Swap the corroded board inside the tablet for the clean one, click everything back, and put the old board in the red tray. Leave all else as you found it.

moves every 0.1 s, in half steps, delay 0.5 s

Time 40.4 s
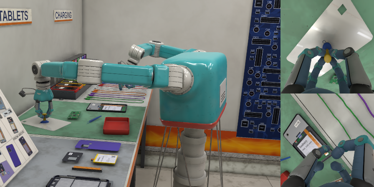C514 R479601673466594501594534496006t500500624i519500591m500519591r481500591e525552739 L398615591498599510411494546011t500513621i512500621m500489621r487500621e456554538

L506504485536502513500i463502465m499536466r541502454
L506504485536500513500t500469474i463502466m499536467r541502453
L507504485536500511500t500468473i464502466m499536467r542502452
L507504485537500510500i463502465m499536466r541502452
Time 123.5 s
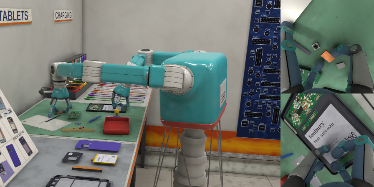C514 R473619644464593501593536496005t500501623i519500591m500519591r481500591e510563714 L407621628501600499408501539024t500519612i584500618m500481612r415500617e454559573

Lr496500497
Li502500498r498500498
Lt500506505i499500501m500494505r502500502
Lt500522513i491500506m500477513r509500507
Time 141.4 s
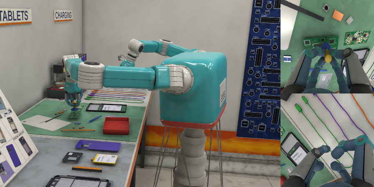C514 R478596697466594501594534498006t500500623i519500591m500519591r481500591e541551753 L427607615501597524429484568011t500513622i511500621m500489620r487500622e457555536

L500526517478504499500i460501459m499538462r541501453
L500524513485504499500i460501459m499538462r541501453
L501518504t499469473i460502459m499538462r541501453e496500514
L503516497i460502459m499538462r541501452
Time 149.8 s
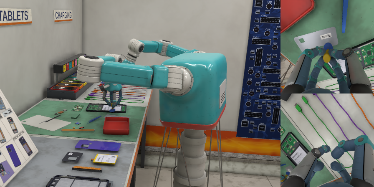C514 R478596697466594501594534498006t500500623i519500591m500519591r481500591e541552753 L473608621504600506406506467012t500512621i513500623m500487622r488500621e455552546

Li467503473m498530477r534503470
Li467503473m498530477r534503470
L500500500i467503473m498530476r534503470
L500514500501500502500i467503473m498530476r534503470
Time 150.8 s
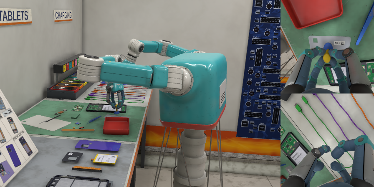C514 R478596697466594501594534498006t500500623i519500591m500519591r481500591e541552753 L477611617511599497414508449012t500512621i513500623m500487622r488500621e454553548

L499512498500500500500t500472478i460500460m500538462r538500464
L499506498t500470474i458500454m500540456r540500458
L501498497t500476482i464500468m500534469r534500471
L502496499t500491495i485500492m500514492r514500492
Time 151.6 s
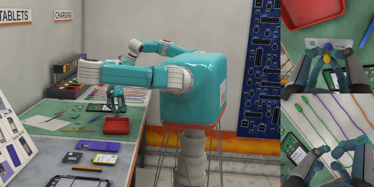C514 R478596697466594501594534498006t500500623i519500591m500519591r481500591e541552753 L477615617510599498414508449011t500512621i512500622m500488621r488500621e454555548

L502492499t500510501i510500500m500490500r491500500
L502466499t500512502i511500500m500488501r489500501
L500440500t500508502i509500500m500491501
L485436501t500502501i504500500m500496501r495500501
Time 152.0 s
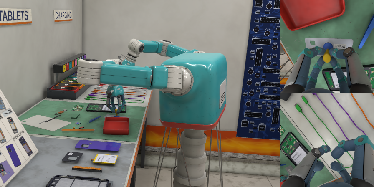C514 R478596697466594501594534498006t500500623i519500591m500519591r481500591e541552753 L477614617510599497414508449017t500515621i516500623m500485622r485500622e454555548

L472450503r499500501
L478472503i499500500
L494488500
hold
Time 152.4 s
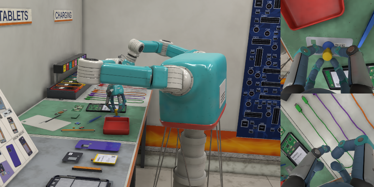C514 R478596697466594501594534498006t500500623i519500591m500519591r481500591e541552753 L477610617510599497414508449036t500525622i524500623m500476623r477500622e455551548

L502498499
hold
hold
hold
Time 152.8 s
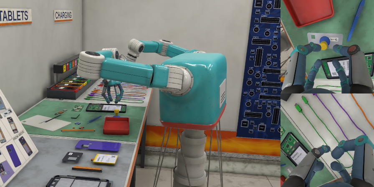C514 R478596697466594501594534498006t500500623i519500591m500519591r481500591e541552753 L472602618511599497414508449038t500525623i526500623m500474623r474500623e455548547

L502500499
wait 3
Lt500503501i504500502m500498501r496500501
Lt500514504i518500504m500487503r485500503
Lt500531504i542500501m500470504r460500502
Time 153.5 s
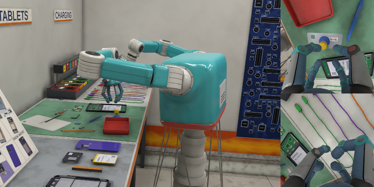C514 R478596697466594501594534498006t500500623i519500591m500519591r481500591e541552753 L472602618510599497414508449038t500525623i526500623m500474623r475500623e455548547

Lt500538501i560500489m500460500r443500492
Lt500534497m500464497r448500487
hold
Lt500510497i513500492r485500491
Li509500493r493500495
Li507500494r496500497
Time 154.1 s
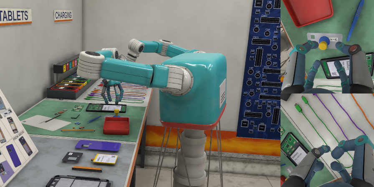C514 R478596697466594501594534498006t500500623i519500591m500519591r481500591e541552753 L472602618510599497414508449075t500545628i550500627m500457627r453500627e455548547

L496498499500504500500t500492500i506500495m500508500r493500494
L484500501501510502500t500488500m500512500
L473504503503514501500
L465508504503516501500t500491499m500509499r498500498
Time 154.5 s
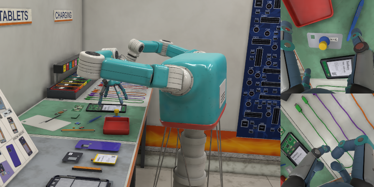C514 R478596697466594501594534498006t500500623i519500591m500519591r481500591e541552753 L472602618510599497414508449126t500572624i589500614m500428624r410500614e455548547

L461508505501516502500t500494499m500510499
L460508506501516502500t500495499m500510499
L461508505501516502500t500495500m500511500
L461508505501516502500t500493500m500512499e499502509
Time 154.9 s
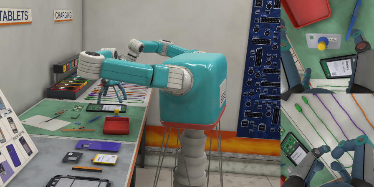C514 R478596697466594501594534498006t500500623i519500591m500519591r481500591e541552753 L470602618510600497412507454113t500564624i596500608m500437624r405500610e455549547

L461508505501516502500t500492500m500512496
L461508505503516501500t500492500m500512493
L461508503503516501500t500492500m500514489
L460506506501516502500t500493498m500512491
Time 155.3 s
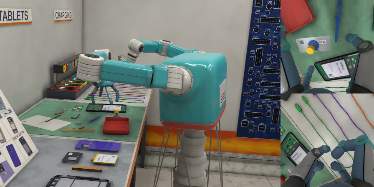C514 R478596697466594501594534498006t500500623i519500591m500519591r481500591e541552753 L461605620509600497407507465095t500556623i596500608m500448623r405500610e454551548

L460506506501516502500t500493496m500511494
L461508505503516503500t500491493m500511498
L461508505503516503500t500488490m500511500
L461508505501516502500t500488492m500505500
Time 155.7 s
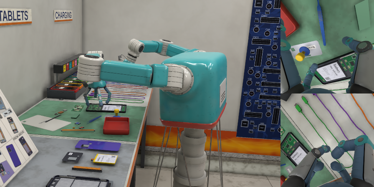C514 R478596697466594501594534498006t500500623i519500591m500519591r481500591e541551753 L452607621508600497403507477071t500547623i596500608m500462618r406500610e454552550

L461508505501516502500t500491495m500505500
L461508505501516502500t500493498
L460506506501514502500t500495499
L459506504501514502500t500495500
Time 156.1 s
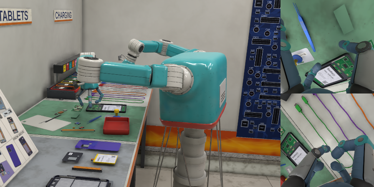C514 R478596697466594501594534498006t500500623i519500591m500519591r481500591e541551753 L443609623506600498401506490048t500537618i596500608m500476611r406500610e454554552

L461508505503516501500t500495500
L461508505503516501500t500497499i499500501m500504498r499500499
L461508505501516504500t500497500i500500501m500501500r498500498
L461506505501516504500t500499499m500502499
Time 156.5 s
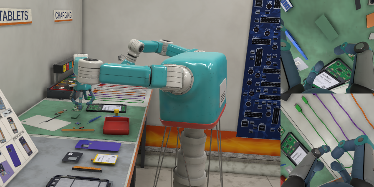C514 R478596697466594501594534498006t500500623i519500591m500519591r481500591e541551753 L434612624505600498400505502031t500525611i596500608m500481611r406500610e453556556

L461506505503516501500t500497499i497500503m500504498r500500499
L460506506503516501500t500498500i499500500m500499500r497500497
L460508506501516502500t500499501i501500499m500498501
L461508505501516502500r498500498
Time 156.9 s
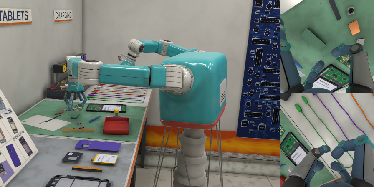C514 R478596697466594501594534498006t500500623i519500591m500519591r481500591e541551753 L424614625504600498401504514024t500520611i596500608m500483611r406500610e453558560

L465506504501516502500i503500497r498500498
L473504503501516504500i503500497r498500498
L486500503501512504500r498500498
L496498499i502500498r498500498
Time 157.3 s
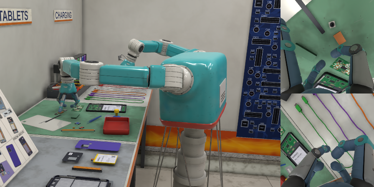C514 R478596697466594501594534498006t500500623i519500591m500519591r481500591e541551753 L415616627503600499403503526019t500518610i594500611m500485610r407500611e453560567

hold
Lr498500498
Lr498500498
Li502500498
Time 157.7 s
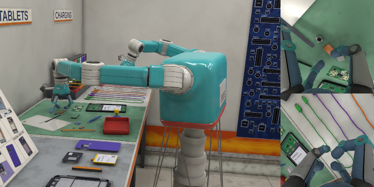C514 R478596697466594501594534498006t500500623i519500591m500519591r481500591e541551753 L408618628501600500407501538022t500518611i594500610m500483611r407500612e454561572

hold
L502496499
Li502500498r496500497
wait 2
L498508501i502500498r497500497
L499520503r497500497
L501522502i502500498r497500497
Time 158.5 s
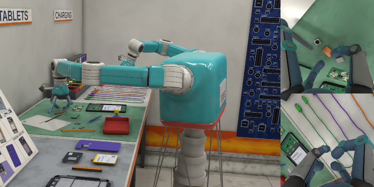C514 R478596697466594501594534498006t500500623i519500591m500519591r481500591e541551753 L408618628501600500408501538022t500518611i593500612m500483611r410500614e454561572

L500514500i502500498r498500498
L501508497
L502504499
Li504500496r496500496
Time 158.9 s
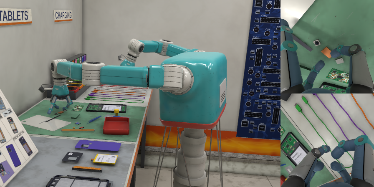C514 R478596697466594501594534498006t500500623i519500591m500519591r481500591e541551753 L407620628501600500408501538022t500518611i591500613m500483611r407500612e454562573

Li505500496
Lt500496500i506500495m500504500
Lt500495500m500505500
Lt500495500i503500497m500505500
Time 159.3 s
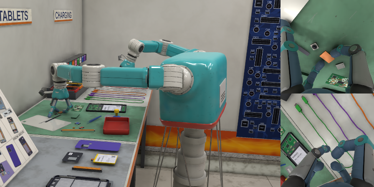C514 R478596697466594501594534498006t500500623i519500591m500519591r481500591e541551753 L407623628501600500408501538022t500518611i591500613m500483611r408500612e454563573

Lt500495500m500505500
Lt500500499m500501499
Lt500499498i498500502m500503497r498500498
Li496500504r499500499
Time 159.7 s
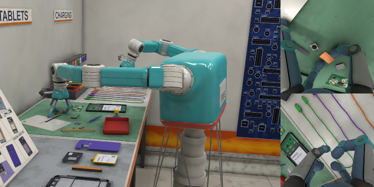C514 R478596697466594501594534498006t500500623i519500591m500519591r481500591e541551753 L407623628501600500408501538017t500515611i595500609m500485611r408500612e454564573

L502486499t500497499i495500504m500504498
L502474499i497500502r499500500
L500478500i499500501
Li497500502r499500499
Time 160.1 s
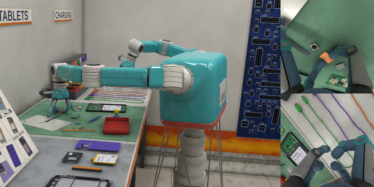C514 R478596697466594501594534498006t500500623i519500591m500519591r481500591e541551753 L407623628501600500408501538014t500514611i596500609m500487611r408500612e454564573

L502496499
Li498500502r502500502
Li498500501
L504496501
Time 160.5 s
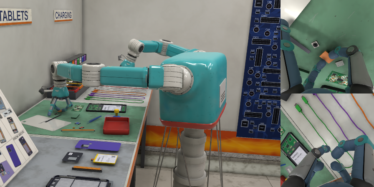C514 R478596697466594501594534498006t500500623i519500591m500519591r481500591e541551753 L407620628501600500408501538013t500513612i592500612m500487611r409500613e454562573

L520486510500492500500i499500500r499500499
L541476522500484500500
L565478535500480500500
L580488542500480500500
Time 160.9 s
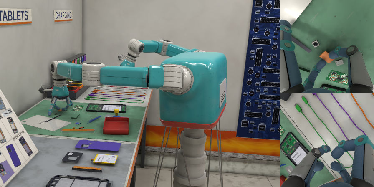C514 R478596697466594501594534498006t500500623i519500591m500519591r481500591e541551753 L407620628501600500408501538013t500513612i590500614m500487611r409500613e454562573

L585494545500480500500
L586496546500480500500
L586498546499480498500
L583498545501478497500
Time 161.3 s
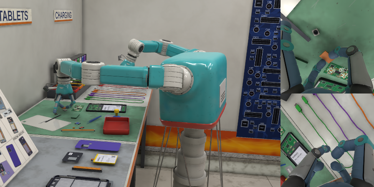C514 R478596697466594501594534498006t500500623i519500591m500519591r481500591e541551753 L416617633501600500404501529013t500513612i588500614m500487611r410500614e454560571

L567502536502478499500
L546506524500482500500
L525504510500490500500
L510500503500496500500
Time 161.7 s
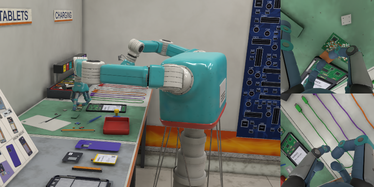C514 R478596697466594501594534498006t500500623i519500591m500519591r481500591e541551753 L435617643501600500401501514013t500513612i589500614m500487611r411500614e454559572

hold
hold
L498506501
L498516501
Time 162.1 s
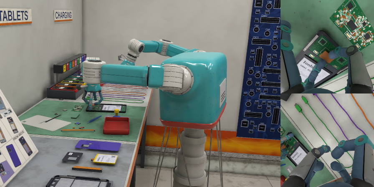C514 R478596697466594501594534498006t500500623i519500591m500519591r481500591e541551753 L446618648501600500400501502013t500513612i589500614m500487611r411500614e455560576

L500516500
L500510500
L502508499
L502508499
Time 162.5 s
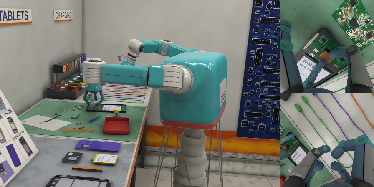C514 R478596697466594501594534498006t500500623i519500591m500519591r481500591e541551753 L445619648501600500400501501013t500513612i589500614m500487611r411500614e455560576

hold
Lt500499499i501500500m500502499
Lt500499500m500501500r499500499
L502500499t500501500i499500500m500499500r499500500
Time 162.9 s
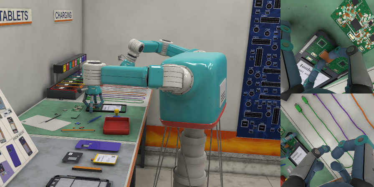C514 R478596697466594501594534498006t500500623i519500591m500519591r481500591e541551753 L445622649501600500400501501013t500513612i589500614m500487611r411500614e455562576

Lt500503500i499500500m500498500
Lt500504500i499500500m500496500r499500499
Lt500504501
L501496497t500504501r501500501
L501480497r502500502
L502466499r502500501
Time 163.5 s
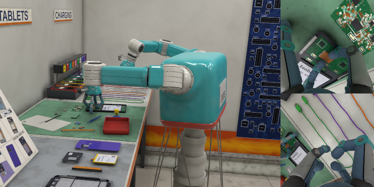C514 R478596697466594501594534498006t500500623i519500591m500519591r481500591e541551753 L445622649501600500400501501014t500513611i588500614m500486611r411500615e455562576

L502472499i504500498r497500497
Li505500497r494500495
L500496500t500499500i505500496r492500494
Li503500497
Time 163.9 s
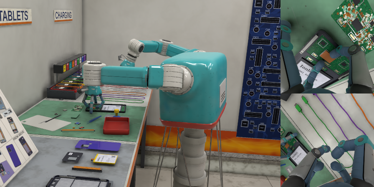C514 R478596697466594501594534498006t500500623i519500591m500519591r481500591e541551753 L445621648501600500400501501022t500518611i589500614m500483611r411500615e455562576

L500496500501502502500i503500497r497500497
L485494494501514502500i502500498
L468492488500526500500i504500496r499500499
L454492482500532500500i502500498r497500497
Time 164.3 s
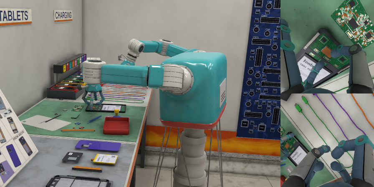C514 R478596697466594501594534498006t500500623i519500591m500519591r481500591e541551753 L445618648501600500400501501022t500518611i594500611m500482611r407500612e455560576

L444494479500532500500i504500496r497500497
L442496478500532500500r497500497
L442498480502532499500r498500498
L442498480502532499500r498500498
